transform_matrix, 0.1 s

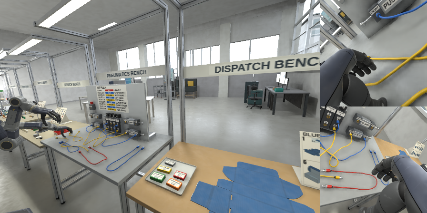R 409 -456 1153, 17 -13 -98, 77 -60 21, 70, tips 15 4 125, 21 90 126, 4 90 125, -12 90 121, -28 91 108. L 677 26 865, 31 0 -95, -95 0 -31, 59, tips 15 -10 123, 21 -84 125, 4 -84 126, -12 -85 121, -28 -87 109. Base. Camera 33 -1653 1416, 83 53 -19, 53 -85 -6
right matrix: 0.617 0.769 0.168 0.409 0.787 -0.603 -0.131 -0.456 0.001 0.212 -0.977 1.153; gripper: 0.070; thumb: 0.015 0.004 0.125; index: 0.021 0.090 0.126; middle: 0.004 0.090 0.125; ring: -0.012 0.090 0.121; little: -0.028 0.091 0.108
left matrix: 0.000 -0.950 0.312 0.677 -1.000 0.000 0.000 0.026 0.000 -0.312 -0.950 0.865; gripper: 0.059; thumb: 0.015 -0.010 0.123; index: 0.021 -0.084 0.125; middle: 0.004 -0.084 0.126; ring: -0.012 -0.085 0.121; little: -0.028 -0.087 0.109
base: 0.000 0.000 0.000

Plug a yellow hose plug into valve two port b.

right matrix: 0.617 0.769 0.168 0.409 0.787 -0.603 -0.131 -0.456 0.001 0.213 -0.977 1.153; thumb: 0.016 0.004 0.125; ring: -0.012 0.089 0.121; little: -0.027 0.091 0.108
left matrix: 0.001 -0.950 0.311 0.676 -1.000 -0.001 0.002 0.026 -0.001 -0.311 -0.950 0.863; gripper: 0.066; thumb: 0.015 -0.003 0.123
